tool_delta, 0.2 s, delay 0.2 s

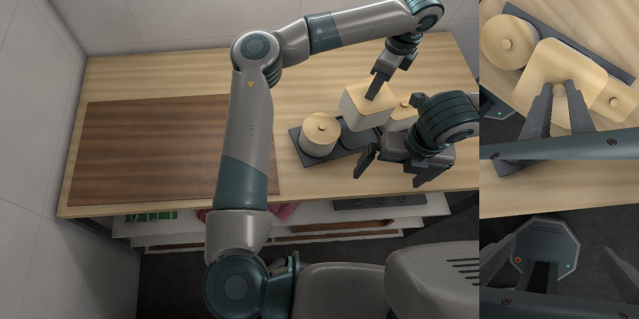R 329 698 282, 0 100 0, 98 0 -18, 128. L 343 698 536, 0 100 -1, 59 1 81, 21. Base. Camera 922, -3 90 43, 100 4 0

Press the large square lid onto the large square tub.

R500499500 L489510562499500500480 B500500500
